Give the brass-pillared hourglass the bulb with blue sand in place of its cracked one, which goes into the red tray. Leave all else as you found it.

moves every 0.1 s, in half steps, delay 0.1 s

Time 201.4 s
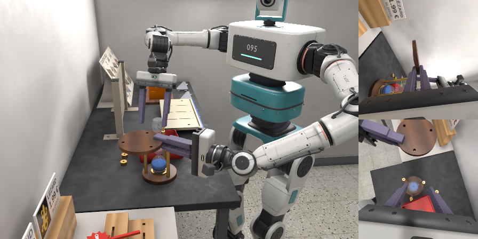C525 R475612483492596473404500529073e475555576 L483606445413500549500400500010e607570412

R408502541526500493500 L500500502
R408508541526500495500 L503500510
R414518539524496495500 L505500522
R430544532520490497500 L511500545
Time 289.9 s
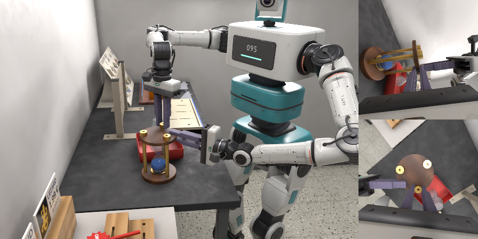C525 R485618493500600500429500570024e477553568 L492622485414499551501400500010e613595419

R500502502500610500500
R500502502500610500500e500492502
R500502502500610500500
R500502500500610500500
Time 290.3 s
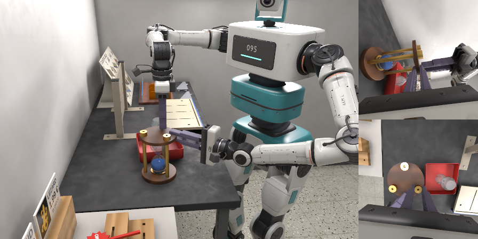C525 R485618493500600500504500600024e477552568 L493622485414499551501400500010e613595419

R500502500500610500500
R500502500500608500500
R500504500500600500511
R500504500500564500500
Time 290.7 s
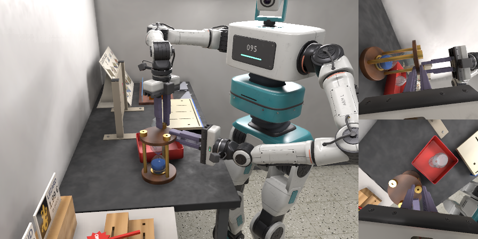C525 R485619493500600500577500564024e477551568 L492622485414499551501400500010e613595419

hold
hold
R500498500500500500500
hold
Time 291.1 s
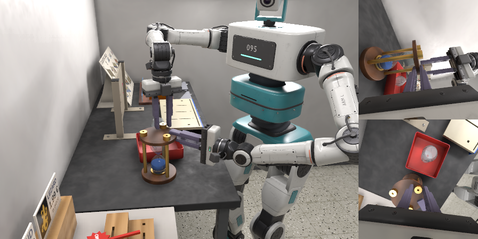C525 R485619493500600500591500540035e477551568 L492622485414499551501400500010e613595419

hold
R500500498
hold
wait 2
R500500500500454500500
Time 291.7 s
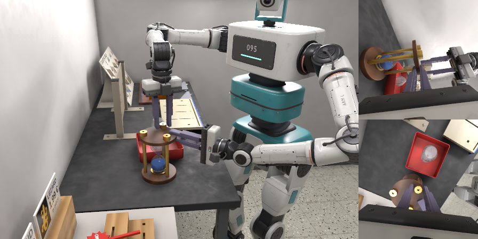C525 R485619493500600500592500540035e477551568 L492622485414499551501400500010e613595419

R500500500500406500500
R500500500500390500500e500498502
R500500500500390500500
R500498500500390500500
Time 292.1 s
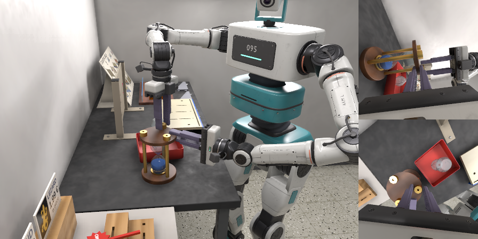C525 R485619493500600500548500588035e477551568 L492622485414499551501400500010e613595419

R500500500500392500500
R500500500500392500500
R502500500500390500500
R500500500500390500500
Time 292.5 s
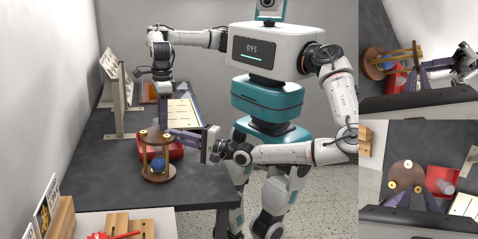C525 R485619493500600500468500595035e477552568 L492622485414499550501400500010e613595419

R500500498500390500500
R500500498500390500500
R500500500500390500500
R500500500500390500500
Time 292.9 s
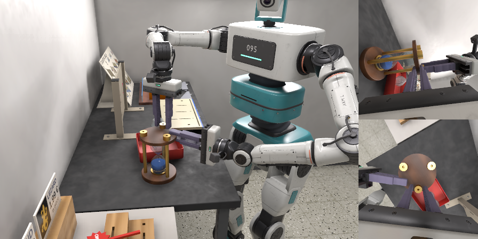C525 R485619493500600500408500539035e477553567 L492622485414499550501400500010e613595419

R500500500500390498500
R500500500500390498500
R500500500500390500500
R500500500500390500500e500494502
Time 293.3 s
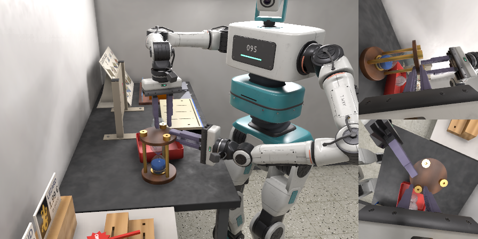C525 R485619493500600500409500458035e477555568 L492622485414499550501400500010e613595419

R500500500500390500500
R500498498500390500500
R500500500500390500500
R500500500500390500500
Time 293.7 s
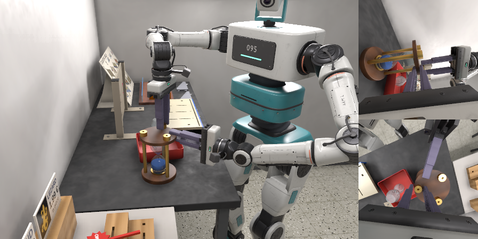C525 R485618493500600500470500405035e477554567 L492622485414499550501400500010e613595419

R500500500500390500500
R500500498500390500500
R500500500500392500500
R500500500500392500500
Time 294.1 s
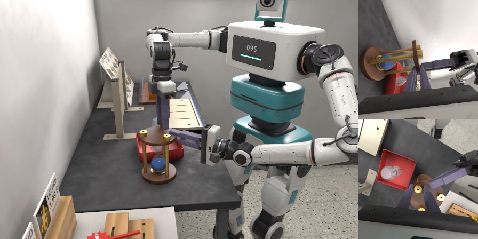C525 R485619493500600500550500414035e477555568 L492622485414499550501400500010e613595419

R500500500500390500500
R500500500500392500500
R500500500500400500465
R500500500500438500500
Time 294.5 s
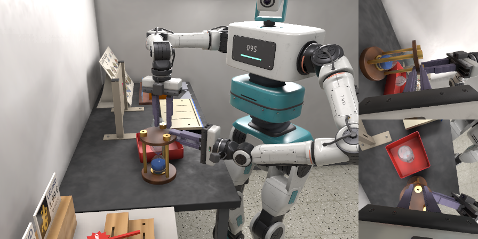C525 R485618493500600500597500477035e477556568 L492622485414499550501400500010e613595419

R500500500500478500500
hold
hold
hold
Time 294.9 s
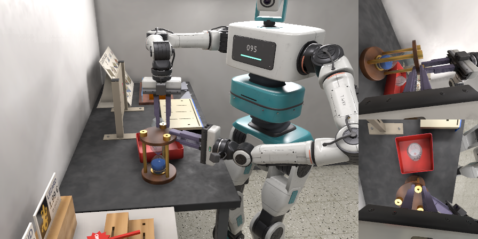C525 R485618493500600500600500496024e477556568 L492622485414499550501400500010e613595419

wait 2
R500500500500546500500
R500500500502594500500
R500500500502610500500e502490496
R500500500500608500500
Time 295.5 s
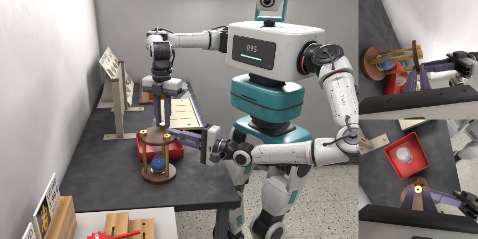C525 R485618493500600500588500453024e477556568 L492622485414499550501400500010e613595419

R500500500500608500500
R500500500500610500500
R500500500500610500500
R500500500500610500500
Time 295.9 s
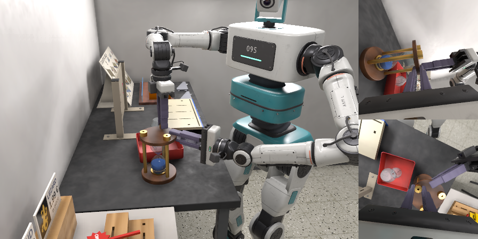C525 R485618493500600500525500403024e477555568 L492622485414499550501400500010e614596419

R500500498500610500500
R500500498500610500500
R500500498500610500500
R500500498500610500500
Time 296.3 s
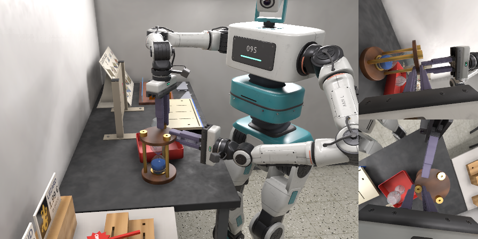C525 R485618493500600500445500417024e477555568 L492622485414499550501400500010e614596419

R500500500500610500500
R500500500500610500500
R500500498500610500500
R500500498500610500500e502488496
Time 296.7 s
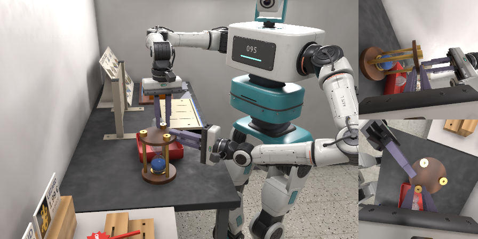C525 R485619493500600500401500485024e477554568 L492622485414499550501400500010e614596419

R500500498500610500500
R500500498500610500500
R500500498500610500500
R500500498500610500500
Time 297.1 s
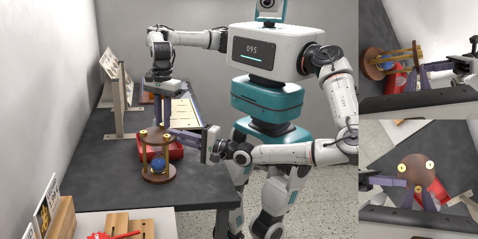C525 R485619493500600500422500563024e477553568 L492622485414499550501400500010e614596419

R500500498500610500500
R500500498500610500500
R500500498500610500500
R500500498500610500500
